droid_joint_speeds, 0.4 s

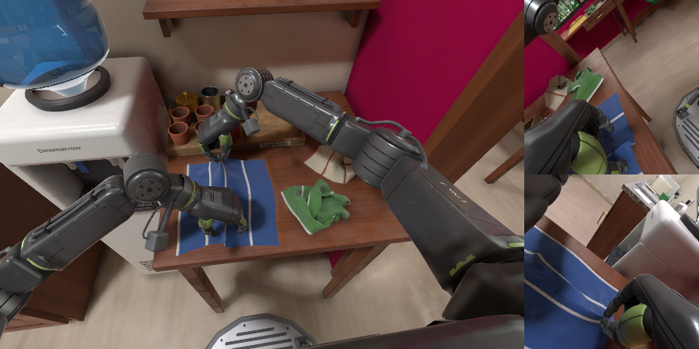R joints 69 10 -66 61 88 -70 -47, 543 43 49, 0 -1 -100, 1 100 -1, 0, tips 17 38 123, 18 53 124, 6 45 63, -10 43 56, -22 42 51. L joints 41 35 -55 119 72 -75 -24, 343 35 24, -1 -1 -100, 1 100 -1, 28, tips 15 -17 124, 15 -77 126, 6 -44 74, -10 -40 66, -21 -39 60. Torso joints 373. Base. Head -8 52. Camera 98 -10 535, 61 -9 -79, -14 -99 0

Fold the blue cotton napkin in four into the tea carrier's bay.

[0.00, 0.00, 0.00, 0.00, 0.00, 0.00, 0.00, 1.00, 0.000, 0.000, 0.000, 0.000, 0.000, 0.000, 0.000, 0.000, 0.000, 0.000, 0.000, 0.000, 0.000, 0.000, 0.000, -0.02, 0.00, -0.01, -0.01, -0.01, 0.02, -0.02, 0.71, 0.000, 0.000, 0.000, 0.000, 0.000, 0.000, 0.000, 0.000, 0.000, 0.000, 0.000, 0.000, 0.000, 0.000, 0.000, 0.000, 0.000, 0.000, 0.000, 0.00, 0.00]
